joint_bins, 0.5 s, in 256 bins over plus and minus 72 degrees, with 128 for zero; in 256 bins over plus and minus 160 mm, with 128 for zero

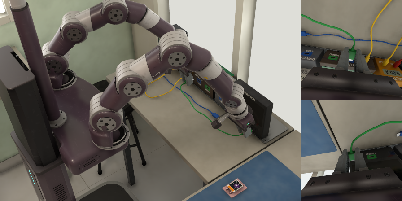R joints 30 37 8 101 25 19 -51, 488 -401 882, 31 -2 -95, 3 100 -1, 20. L joints -30 38 19 77 -8 37 34, 510 -46 881, 18 0 -98, 3 100 0, 20. Torso joints 661. Base. Camera -346 -1136 2051, 39 63 -68, 81 -58 -7

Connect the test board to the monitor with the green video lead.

116 128 131 132 128 119 139 0 121 142 123 113 127 134 135 0 128 128 128 128
